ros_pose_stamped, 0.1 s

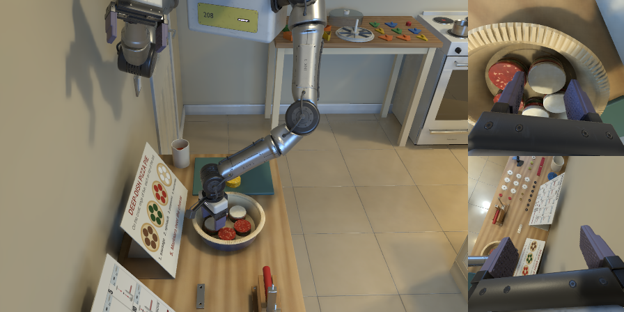R 609 22 727, 64 31 -70, 69 -63 35, 94. L 428 99 63, 0 0 -100, -50 -87 0, 61. Base. Camera 1296 525 1044, -74 -30 -60, -39 92 1
right_pose: {position: {x: 0.6090, y: 0.0219, z: 0.7273}, orientation: {x: 0.817, y: 0.430, z: 0.384, w: 0.009}}
right_gripper: {position: 0.0940}
left_pose: {position: {x: 0.4278, y: 0.0985, z: 0.0633}, orientation: {x: 0.966, y: -0.259, z: -0.001, w: 0.001}}
left_gripper: {position: 0.0613}
base: {forward: 0.0000, left: 0.0000, turn_left: 0.000}

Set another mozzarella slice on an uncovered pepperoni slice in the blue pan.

right_pose: {position: {x: 0.6090, y: 0.0220, z: 0.7273}, orientation: {x: 0.817, y: 0.430, z: 0.384, w: 0.009}}
left_pose: {position: {x: 0.4088, y: 0.1026, z: 0.0943}, orientation: {x: 0.971, y: -0.238, z: -0.001, w: 0.001}}
left_gripper: {position: 0.0693}
base: {forward: 0.0000, left: -0.0001, turn_left: 0.000}
